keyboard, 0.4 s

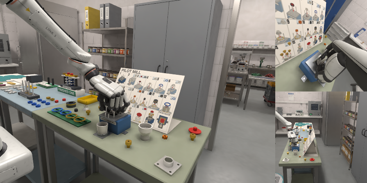R -98 291 702, 6 100 7, 97 -5 -23, 17, tips 25 39 155, 25 91 157, 9 63 91, -14 60 81, -31 59 74. Base. Camera 371, 1 25 97, 100 -5 0

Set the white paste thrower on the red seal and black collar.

> z3 thumb 1 -6 2 index -1 7 2 middle 0 -1 1 ring 0 0 1
